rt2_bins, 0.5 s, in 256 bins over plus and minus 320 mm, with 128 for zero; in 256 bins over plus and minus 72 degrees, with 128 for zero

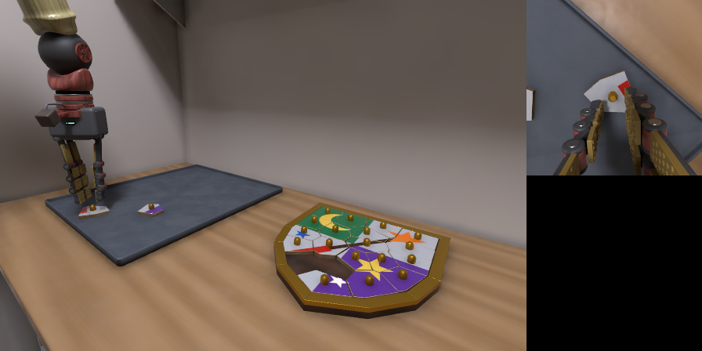R 491 100 54, 0 0 -100, -45 89 0, 24. Base. Camera 127 -460 265, 88 37 -29, 39 -92 1

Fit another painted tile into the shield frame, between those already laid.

0 128 128 125 128 128 128 209 128 128 128
